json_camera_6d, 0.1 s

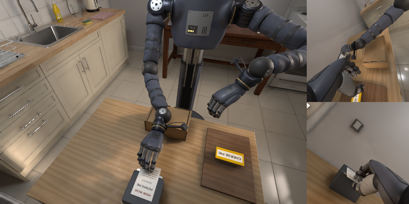R -8 249 607, -21 98 0, -23 -5 -97, 9, tips 15 34 124, 21 57 126, 4 58 126, -12 58 122, -27 60 109. L 269 34 677, 1 73 68, 96 -20 20, 30, tips 15 -24 124, 21 -69 125, 4 -70 125, -12 -70 122, -27 -72 109. Camera 680, -1 -73 -69
{"right": {"position": [-0.008, 0.249, 0.607], "rotation": [0.948, 0.208, -0.239, -0.234, -0.051, -0.971], "gripper": 0.009, "thumb": [0.015, 0.034, 0.124], "index": [0.021, 0.057, 0.126], "middle": [0.004, 0.058, 0.126], "ring": [-0.012, 0.058, 0.122], "little": [-0.027, 0.060, 0.109]}, "left": {"position": [0.269, 0.034, 0.677], "rotation": [-0.283, -0.654, 0.702, 0.959, -0.198, 0.203], "gripper": 0.030, "thumb": [0.015, -0.024, 0.124], "index": [0.021, -0.069, 0.125], "middle": [0.004, -0.070, 0.125], "ring": [-0.012, -0.070, 0.122], "little": [-0.027, -0.072, 0.109]}}

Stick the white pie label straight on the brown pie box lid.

{"right": {"position": [-0.007, 0.247, 0.607], "rotation": [0.948, 0.208, -0.239, -0.234, -0.051, -0.971], "gripper": 0.000, "thumb": [0.015, 0.038, 0.124], "index": [0.021, 0.051, 0.126], "middle": [0.004, 0.053, 0.126], "ring": [-0.012, 0.053, 0.122], "little": [-0.027, 0.055, 0.109]}, "left": {"position": [0.269, 0.034, 0.677], "rotation": [-0.283, -0.654, 0.702, 0.959, -0.198, 0.202], "gripper": 0.030, "thumb": [0.015, -0.024, 0.124], "index": [0.021, -0.069, 0.125], "middle": [0.004, -0.070, 0.125], "ring": [-0.012, -0.070, 0.122], "little": [-0.027, -0.073, 0.109]}}
